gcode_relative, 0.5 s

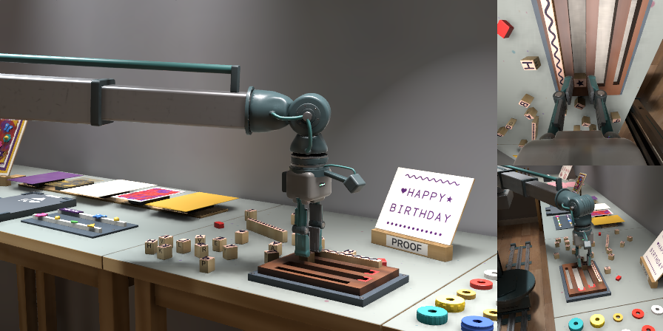R 492 -822 50, 0 0 -100, -100 0 0, 26. Base. Camera -551 -1499 381, 78 61 -15, 61 -79 0

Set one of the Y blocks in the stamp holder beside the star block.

G91 G1 X1.2 Y66.9 Z14.9 A0.0 B0.0 C11.1 S32.9
